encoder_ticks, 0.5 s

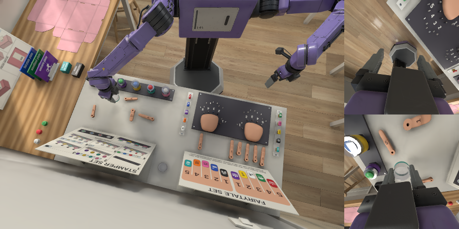R joints 127 -6 -50 95 -149 69 19, 464 -497 79, 0 -1 -100, 98 -21 0, 43. L joints 155 72 37 124 74 108 -147, 400 308 165, 0 0 -100, 41 -91 0, 94. Torso joints 649. Base. Camera 826 -157 984, -29 -3 -96, -3 100 -3
3494,1982,1479,3132,349,2828,2266,43,3807,2870,2464,3461,2890,3279,371,94,649,0,0,2048

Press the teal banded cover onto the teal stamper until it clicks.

3732,1839,1702,3379,291,2705,2010,32,3808,2872,2464,3462,2890,3279,372,94,650,0,0,2048
